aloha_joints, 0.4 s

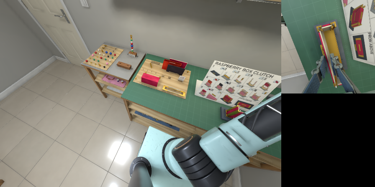R joints 35 53 -19 72 17 58 33, 454 -442 126, 0 0 -100, 100 1 0, 16. Torso joints 399. Base. Camera -18 163 720, 48 21 -85, 40 -91 0
[0.612, 0.922, -0.331, 1.262, 0.305, 1.008, 0.573, 0.12, 0.399, 0.000, 0.000, 0.000]

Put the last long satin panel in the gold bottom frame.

[0.609, 0.886, -0.339, 1.253, 0.296, 1.053, 0.578, 0.12, 0.399, 0.000, 0.000, 0.000]
